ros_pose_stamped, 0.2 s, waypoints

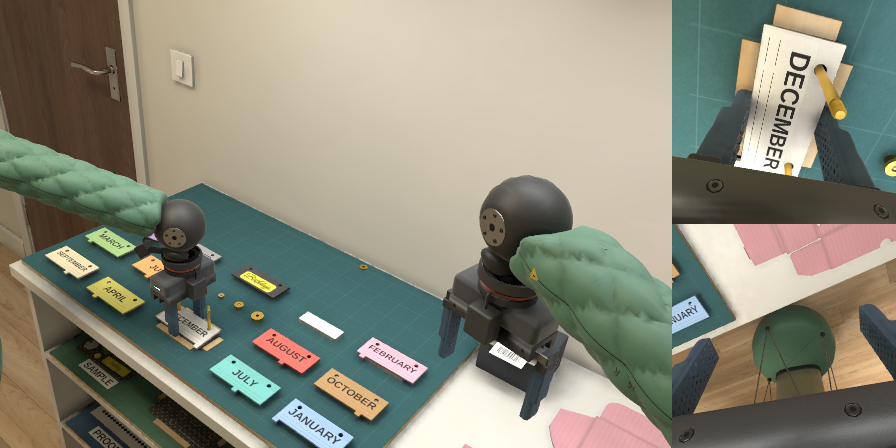R 651 -85 1091, 0 0 -100, 0 -100 0, 110. L 561 487 828, 0 0 -100, 98 21 0, 49. Camera 144 -369 1606, 58 64 -51, 77 -64 6
right_pose: {position: {x: 0.6508, y: -0.0854, z: 1.0905}, orientation: {x: 1.000, y: 0.000, z: -0.001, w: 0.001}}
right_gripper: {position: 0.1100}
left_pose: {position: {x: 0.5610, y: 0.4869, z: 0.8279}, orientation: {x: -0.630, y: -0.776, z: 0.001, w: 0.001}}
left_gripper: {position: 0.0489}

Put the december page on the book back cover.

right_pose: {position: {x: 0.6510, y: -0.0851, z: 1.0904}, orientation: {x: 1.000, y: 0.000, z: -0.001, w: 0.001}}
left_pose: {position: {x: 0.5605, y: 0.4866, z: 0.8275}, orientation: {x: -0.632, y: -0.775, z: 0.000, w: -0.002}}
left_gripper: {position: 0.0699}
